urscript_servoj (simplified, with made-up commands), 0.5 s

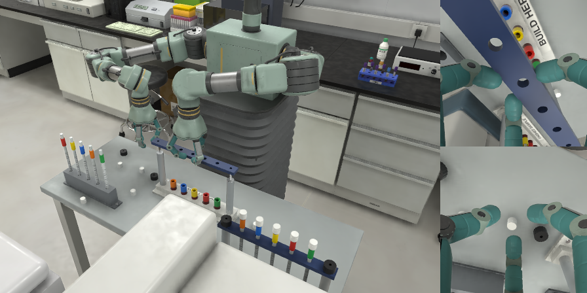R joints 75 52 -76 131 -137 120 136, 376 -223 99, 0 0 -100, 17 99 0, 32, tips 0 -23 146, 21 12 146, -21 12 147. L joints 110 18 -107 99 -100 92 -132, 476 46 186, 0 0 -100, -100 1 0, 31, tips 0 30 132, 17 -11 131, -17 -10 132. Torso joints 337. Base. Camera 1181 557 831, -71 -42 -57, -51 86 1
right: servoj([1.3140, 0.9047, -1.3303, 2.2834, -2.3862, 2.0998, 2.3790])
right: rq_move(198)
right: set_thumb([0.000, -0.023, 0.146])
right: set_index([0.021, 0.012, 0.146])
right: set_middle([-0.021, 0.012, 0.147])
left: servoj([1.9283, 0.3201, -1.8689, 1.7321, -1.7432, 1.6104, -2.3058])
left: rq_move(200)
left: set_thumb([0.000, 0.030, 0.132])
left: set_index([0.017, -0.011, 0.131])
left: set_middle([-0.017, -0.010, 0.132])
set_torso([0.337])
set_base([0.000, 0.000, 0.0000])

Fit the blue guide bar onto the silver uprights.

right: rq_move(197)
right: set_index([0.021, 0.011, 0.147])
left: servoj([1.9172, 0.3072, -1.8839, 1.7228, -1.7551, 1.6049, -2.3237])
left: rq_move(226)
left: set_thumb([0.000, 0.026, 0.131])
left: set_index([0.017, -0.008, 0.129])
left: set_middle([-0.017, -0.007, 0.131])
set_base([0.000, 0.000, -0.0002])
